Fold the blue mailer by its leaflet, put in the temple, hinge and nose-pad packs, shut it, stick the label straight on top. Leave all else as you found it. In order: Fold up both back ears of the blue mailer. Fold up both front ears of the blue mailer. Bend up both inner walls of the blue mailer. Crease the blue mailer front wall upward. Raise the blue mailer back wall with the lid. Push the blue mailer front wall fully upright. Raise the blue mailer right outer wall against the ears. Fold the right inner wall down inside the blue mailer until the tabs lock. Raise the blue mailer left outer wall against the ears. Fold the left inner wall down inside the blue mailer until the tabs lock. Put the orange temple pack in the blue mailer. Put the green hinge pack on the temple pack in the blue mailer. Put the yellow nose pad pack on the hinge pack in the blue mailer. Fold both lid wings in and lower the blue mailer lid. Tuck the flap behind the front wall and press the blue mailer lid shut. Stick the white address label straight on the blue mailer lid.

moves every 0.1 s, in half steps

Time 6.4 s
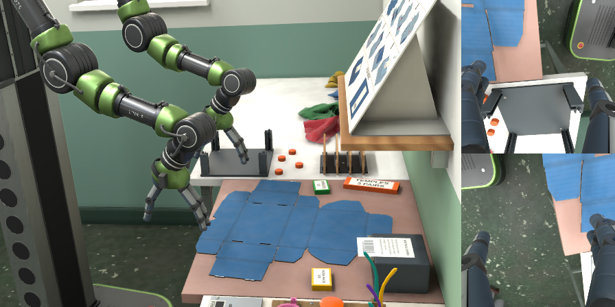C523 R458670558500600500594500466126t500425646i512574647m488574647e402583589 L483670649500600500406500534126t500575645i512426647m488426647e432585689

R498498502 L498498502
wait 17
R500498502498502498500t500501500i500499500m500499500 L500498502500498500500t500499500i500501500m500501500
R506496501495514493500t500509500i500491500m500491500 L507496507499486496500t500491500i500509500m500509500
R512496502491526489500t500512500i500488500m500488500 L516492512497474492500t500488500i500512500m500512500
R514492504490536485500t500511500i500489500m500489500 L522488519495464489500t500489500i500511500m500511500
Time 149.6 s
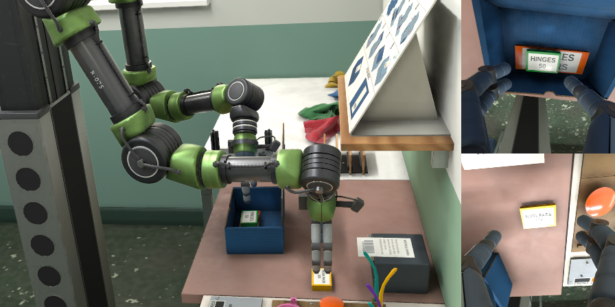C523 R538675523500600500487500401100t500441645i512558647m488558647e453616532 L501669589500600500490500400070t500544645i512457646m488457646e431625654

L496488528495488495500t500499500i500501500m500501500
R498498502 L494478556491476491500t500492500i500506500m500506500
L495470580487466488500t500496500i500504500m500504500
L498466589486462486500t500493500i500506500m500506500
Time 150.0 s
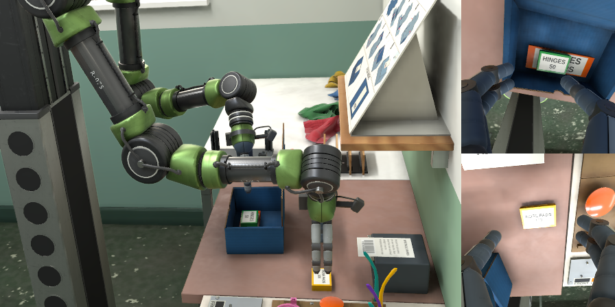C523 R538675523500600500487500401100t500441645i512558647m488558647e453616532 L501665598505600495503495400061t500539645i512461646m488461646e424625658

L503464593487460488500t500484498i500513499m500513499
L507462596487460488500t500501500i500501500m500501500
L513460599487460488500
L513460599487460488500t500509501
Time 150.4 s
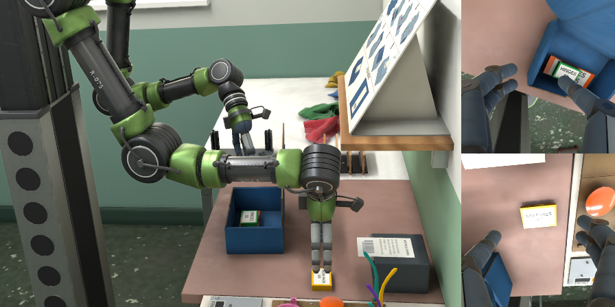C523 R538675524500600500487500401100t500441645i512558647m488558647e453616532 L503659614514598489525486404056t500537645i512464646m488464646e410623661

L511462596489460488500
L510466590487460488500
L507472580487462488500
L505478567485464490500
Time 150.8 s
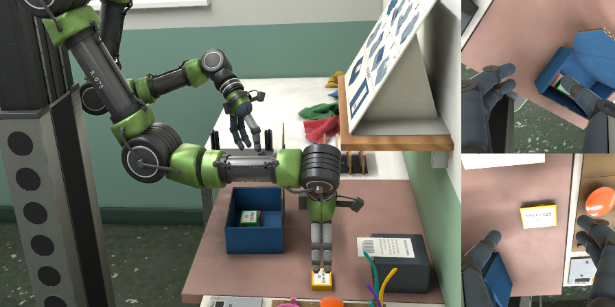C523 R538675524500600500487500401100t500441645i512558647m488558647e453616532 L505653628523596485545476414059t500539646i512463646m488463646e400620656

L502486545489474492500
hold
hold
hold
hold
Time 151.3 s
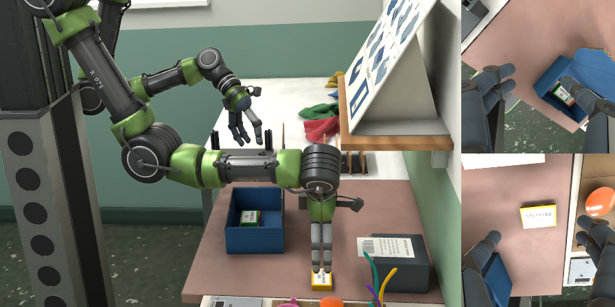C523 R538675524500600500487500401100t500441645i512558647m488558647e453616532 L505652632527595484552472419059t500539646i512462646m488463646e396618652

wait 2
R496498501
hold
R496498501
hold
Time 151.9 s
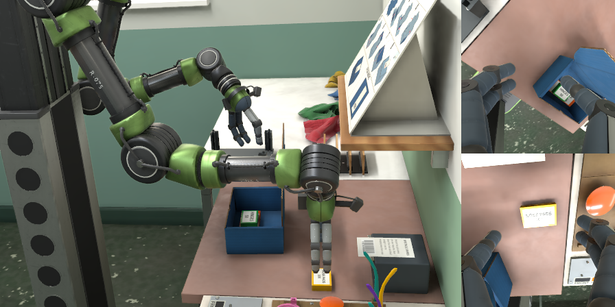C523 R538675524500600500487500401100t500441645i512558647m488558647e453616532 L505652632526595484552472419059t500539646i512462646m488463646e396618652

hold
R498522500t500505500i500496500m500495500
R498546500
R498564500t500505500i500495500m500495500
R498564500t500505500i500495500m500495500
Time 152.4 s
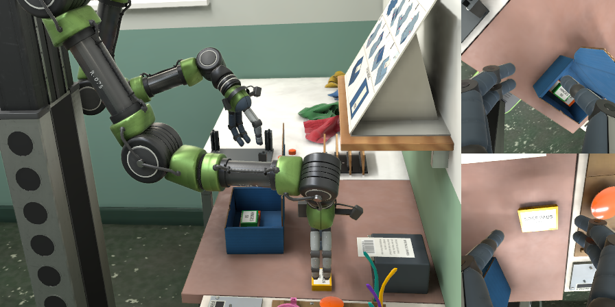C523 R538681524500600500487500401092t500445645i512554647m488554647e453616532 L505652632526595484552472419059t500539646i512462646m488463646e396618652

R498556500t500505500i500495500m500495500
R498546502t500505500i500495500m500495500
R498532502t500505500i500495500m500495500
R498520502t500505500i500495500m500495500
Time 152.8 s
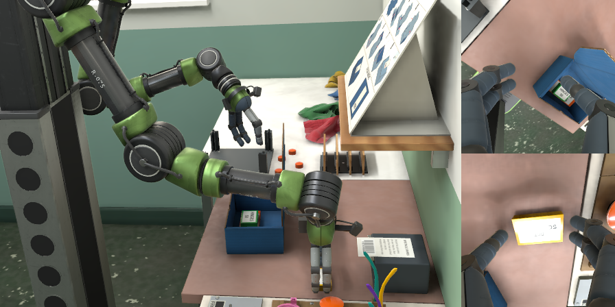C523 R537690524500600500487500401080t500451645i512549647m488549647e455616532 L505652632526595484552472419059t500539646i512462646m488463646e396618652

Rt500505500i500495500m500495500
Rt500505500i500495500m500495500
R498500500t500505500i500495500m500495500
Rt500505500i500495500m500495500
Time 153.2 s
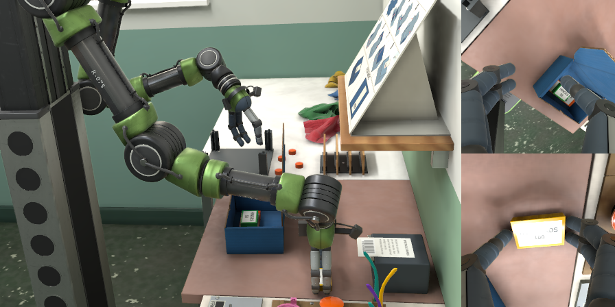C523 R537691524500600500487500401069t500457645i512543647m488543647e455615532 L505652632526595484552472419059t500539646i512462646m488463646e396618652

Rt500505500i500495500m500495500
Rt500505500i500495500m500495500
Rt500501500i500495500m500499500
R498498502t500502500i500498500m500498500
R498490502t500506499i500496499m500495499
R498476502t500511498i500493499m500492499
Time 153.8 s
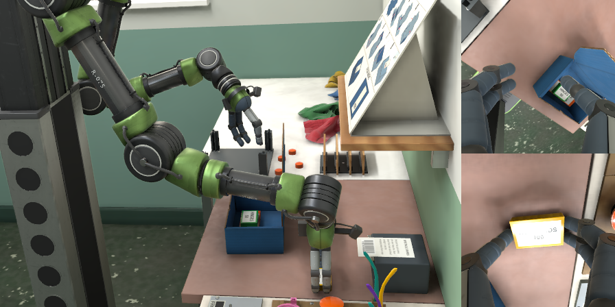C523 R537691524500600500487500401062t500460645i512540647m488540647e455616532 L505652632526595484552472419059t500539646i512462646m488463646e396618652

R500446500
R500426500t500511498i500492499m500492499
R498436500t500510499i500491499m500491499
R496462501
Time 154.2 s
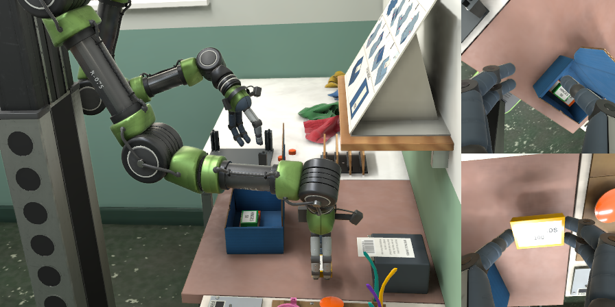C523 R538681524501600500487500401060t500462645i512539646m488539646e453616532 L505652632526595484552472419059t500539646i512462646m488463646e396618652

hold
hold
R500498500
hold
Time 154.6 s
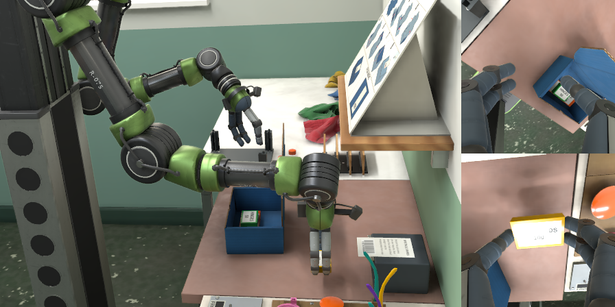C523 R537680524500600500487500401060t500462645i512539646m488539646e453616532 L505652632526595484552472419059t500539646i512462646m488463646e396618652

hold
R455502492499494494500
R409504484499486490500
R371500486498480486500
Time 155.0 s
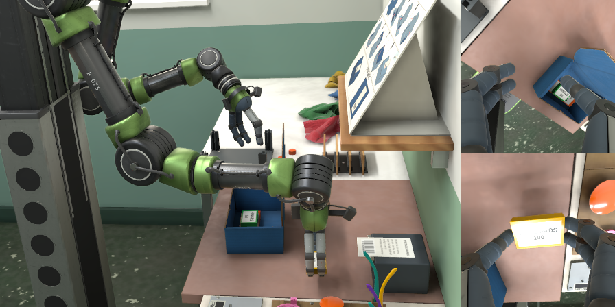C523 R532680522503600500490500401060t500462645i512539646m488539646e447619533 L505652632526595484552472419059t500539646i512462646m488463646e396618652

R363490501498478484500
R376472534498478484500
R394458564496480485500
R419448590496480487500
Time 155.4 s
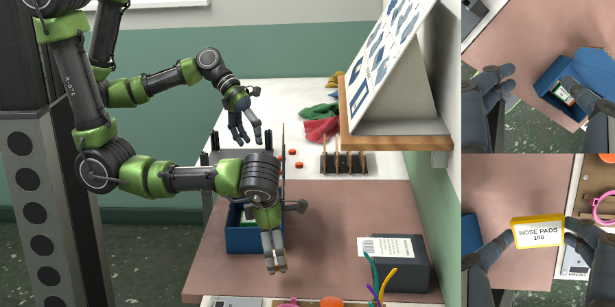C523 R511677526513599500502499400060t500462645i512539646m488539646e425625541 L505652632527595484552472419059t500539646i512462646m488463646e396618652

R435446608495480489500
R450448618497478492500
R459456626499478494500
R470468629499476496500
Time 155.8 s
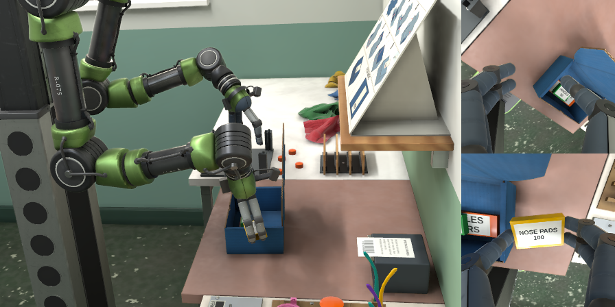C523 R502668545518598499514496401060t500462645i512539646m488539646e411625545 L505652632526595484552472419059t500539646i512462646m488463646e396618652

R478484634498476498500
R489508636498476500500
R500526635497476504500
R506530630498476514500
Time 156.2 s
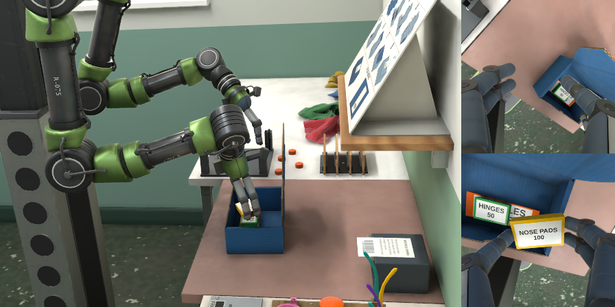C523 R499668567519598499527494404060t500462645i512539646m488539646e409625544 L505652632527595484552472419059t500539646i512462646m488463646e396618652

R511530623499476524500
R510548600500480530500
R508568576502484529500
R504566543501492520500
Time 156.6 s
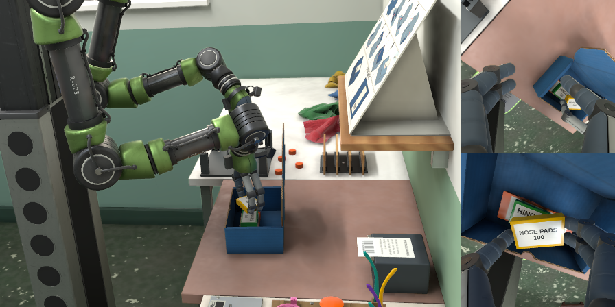C523 R501676585504600499540498408060t500462645i512539646m488539646e422625546 L505652632526595484552472419059t500539646i512462646m488463646e396618652

R499550520 L498498500
R497530506
R496518501
R498510500
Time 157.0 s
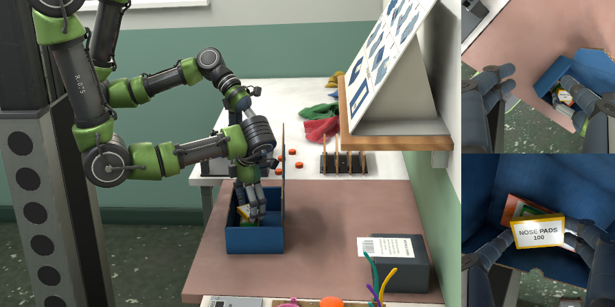C523 R501683587500600500541500409060t500462645i512539646m488539646e425625547 L505652632527595484552472419059t500539646i512462646m488463646e396618652

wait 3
Rt500505500i500496500m500496500
Rt500501500i500500501m500500501
Rt500499500i500502500m500502500
Rt500497500i500503500m500503500
Rt500497500i500503500m500503500
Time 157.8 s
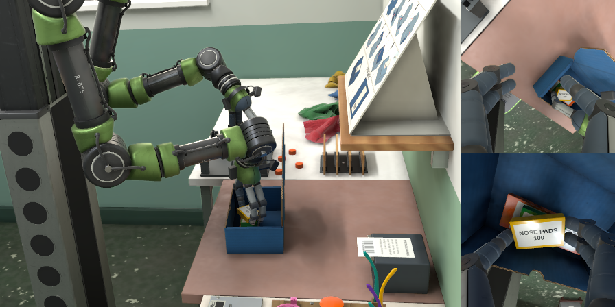C523 R501683587500600500541500409064t500460645i512541647m488541647e425625547 L505652632526595484552472419059t500539646i512462646m488463646e396618652

Ri500502500
Rt500498500m500501500
Rt500498500
hold
R498496500
R498490500
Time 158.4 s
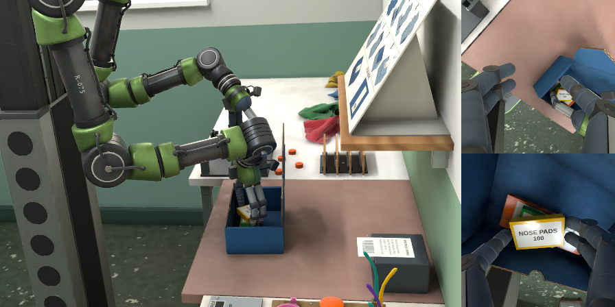C523 R501683587500600500541500409069t500456645i512543647m488543647e425625547 L505652632526595484552472419059t500539646i512462646m488463646e396618652

R498482500
R498474500
R498464500
R499448496
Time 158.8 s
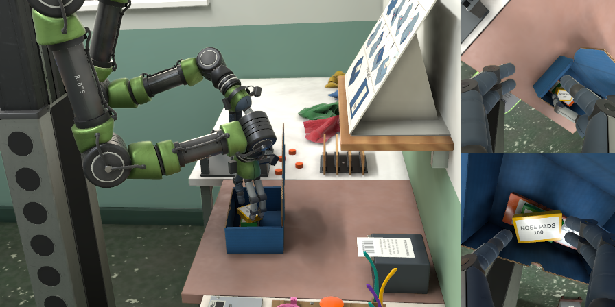C523 R501678587500600500541500409069t500456645i512543647m488543647e425625547 L505652632526595484552472419059t500539646i512462646m488463646e396618652

R497428490
R498430486
R497452490
hold
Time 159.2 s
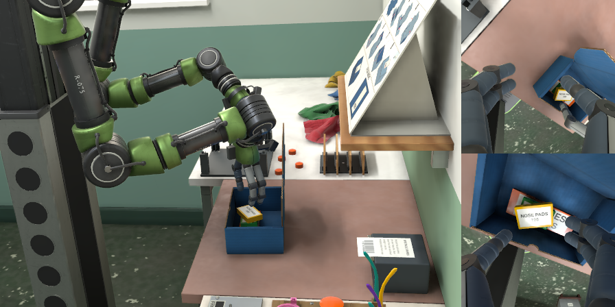C523 R501669585500600500541500409070t500456645i512543647m488543647e425625547 L505652632526595484552472419059t500539646i512462646m488463646e396618652

R498494498
hold
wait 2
R498498500 L498498500
R498490500e500490500 L498490500e500490500
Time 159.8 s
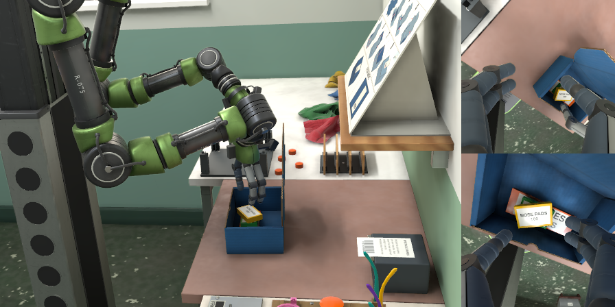C523 R501668585500600500541500409070t500456645i512543647m488543647e425625547 L505652632526595484552472419059t500539646i512462646m488463646e396618652

R498474500e500474500 L498472500e500474500
R498454500e500458500 L498454500e500458500
R498438500e502448500 L498438500e500450500
R496434499e502446500 L496436499e502446500
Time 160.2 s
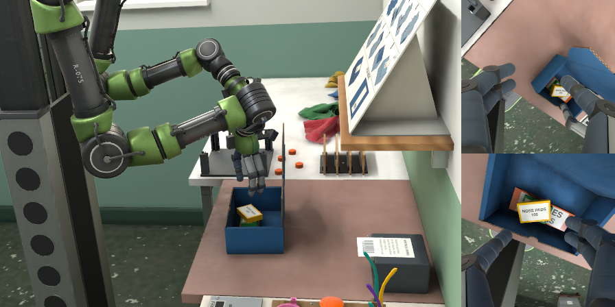C523 R501661585500600500541500409070t500456645i512543647m488543647e425619547 L505644632527595484552472419059t500539646i512462646m488463646e396613652

R496438499e502446500 L496438499e500446500
R498444500e500446500 L498444500e500446500
R498450500e500446500 L498450500e498446500
R498464500e498450500 L498464500e498450500
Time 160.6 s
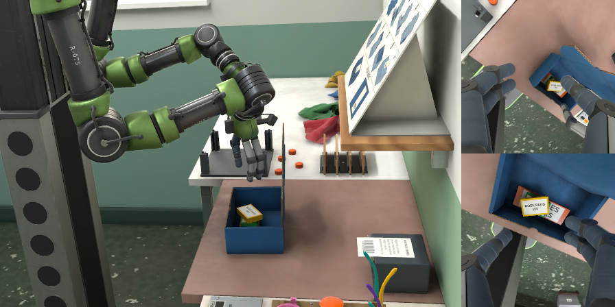C523 R501651585500600500541500409070t500456645i512543647m488543647e426610547 L505635632527595484552472419059t500539646i512462646m488463646e397604652

hold
hold
hold
hold
hold
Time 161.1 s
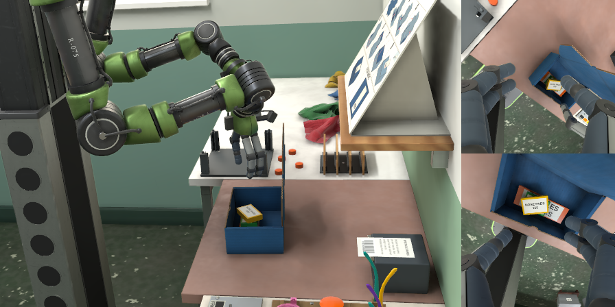C523 R501650585500600500541500409070t500456645i512543647m488543647e425606547 L505634632526595484552472419059t500539646i512462646m488463646e396600652

B493496503
B480488509
R494496499 B467481514
B462478516
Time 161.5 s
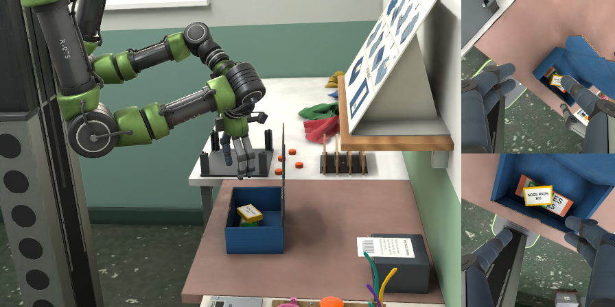C523 R492650585500600500544500410070t500456645i512543647m488543647e418606545 L495634632526595485554472421059t500539646i512462646m488463646e387600649

B465479514
B476485510
hold
hold
